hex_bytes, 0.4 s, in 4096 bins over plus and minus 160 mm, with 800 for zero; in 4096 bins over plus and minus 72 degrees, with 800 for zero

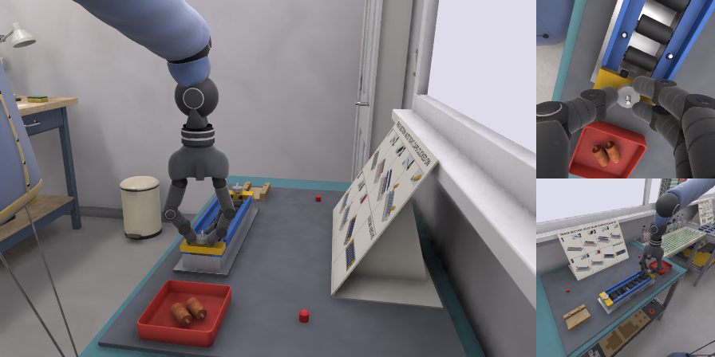R -126 351 757, -1 100 0, 98 1 18, 15, tips 0 -20 176, 15 17 178, -15 19 177. Base. Camera 442, 0 30 95, 100 -1 0

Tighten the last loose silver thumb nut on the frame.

7FA7FA7D27FD7FE6B6E1680074883580088382C80087A81C800800800
